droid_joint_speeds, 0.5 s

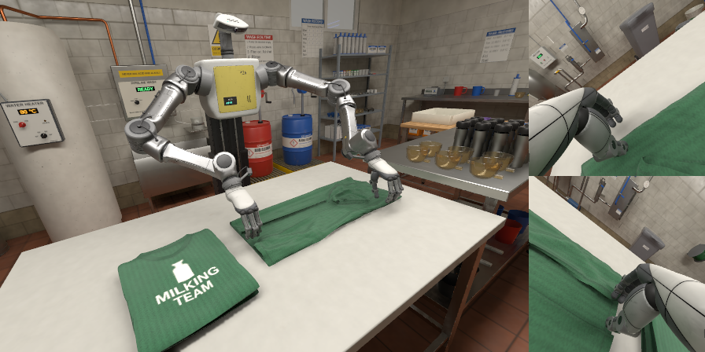R joints 41 49 -70 93 16 -50 76, 693 -254 861, 7 0 -100, 100 1 7, 34, tips 14 26 135, 25 76 136, 6 76 136, -11 76 131. L joints 65 42 -101 66 33 -29 87, 809 258 866, 7 0 -100, -100 -1 -7, 34, tips 14 -25 134, 25 -76 135, 7 -76 135, -11 -77 131. Torso joints 846. Base. Camera 1292 -520 1308, -81 45 -37, 51 86 -7

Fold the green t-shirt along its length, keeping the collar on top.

[0.12, 0.07, -0.01, 0.08, 0.14, -0.06, -0.04, 0.67, 0.000, 0.000, 0.000, 0.000, 0.000, 0.000, 0.000, 0.000, 0.000, 0.000, 0.000, 0.000, 0.13, 0.05, -0.02, 0.07, 0.18, -0.04, -0.11, 0.67, 0.000, 0.000, 0.000, 0.000, 0.000, 0.000, 0.000, 0.000, 0.000, 0.000, 0.000, 0.000, 0.001, 0.000, 0.000, 0.000]
